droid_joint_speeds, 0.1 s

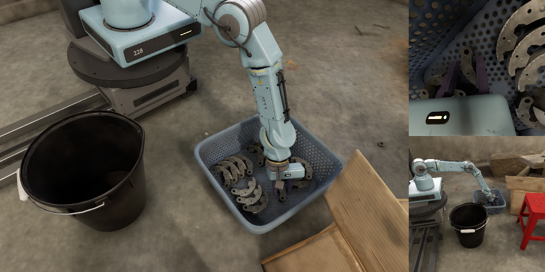R joints -15 94 -4 61 -84 18 -56, 702 87 23, 43 -22 -88, -58 -81 -9, 33. Torso joints 21. Camera 840 -323 743, -49 40 -77, 63 77 0

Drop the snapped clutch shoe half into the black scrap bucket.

[0.01, 0.00, 0.01, -0.01, 0.01, 0.01, -0.02, 1.00, 0.000]
